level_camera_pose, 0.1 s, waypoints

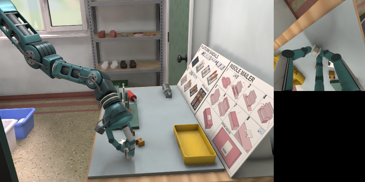R -54 464 666, 21 98 -7, -51 17 84, 15, tips 0 -34 152, 6 3 153, -6 3 153. Base. Camera 1413, -1 37 93, 100 4 0
R487616416521598493449517584015t500500500i500500500m500500500 B500500500

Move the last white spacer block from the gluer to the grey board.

R486619416521598492449517584012t500507498i487492492m513493492
